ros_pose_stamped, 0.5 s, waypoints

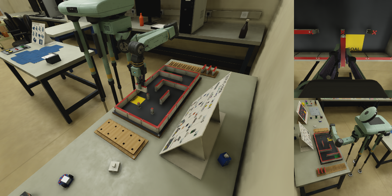R 526 -231 862, 0 0 -100, 0 -100 0, 11. Base. Camera 1021 -807 1382, -48 60 -64, 82 57 -7
pose: {position: {x: 0.5264, y: -0.2313, z: 0.8616}, orientation: {x: 1.000, y: -0.002, z: -0.001, w: 0.000}}
gripper: {position: 0.0109}
base: {forward: 0.0000, left: 0.0000, turn_left: 0.000}

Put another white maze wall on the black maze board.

pose: {position: {x: 0.5270, y: -0.2304, z: 0.8393}, orientation: {x: 1.000, y: -0.001, z: -0.001, w: 0.000}}
gripper: {position: 0.0001}
base: {forward: 0.0000, left: -0.0001, turn_left: 0.000}
